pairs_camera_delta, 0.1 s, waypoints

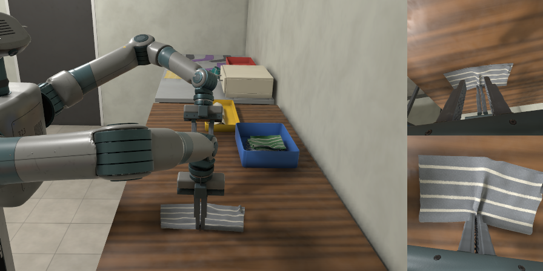R -10 260 1129, -2 90 45, 100 3 -2, 3. L -6 65 1273, -4 98 -18, 100 3 -1, 40. Base. Camera 676, 2 -93 -37

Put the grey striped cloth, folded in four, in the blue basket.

R: position x=+0 y=-8 z=-3 rotation rx=-0.2 ry=-0.3 rz=+0.3 grip=-2 | L: position x=+2 y=+0 z=-1 rotation rx=-1.6 ry=-0.1 rz=+0.1 grip=+1 | base forward=+0 left=-1 turn_left=+0.0
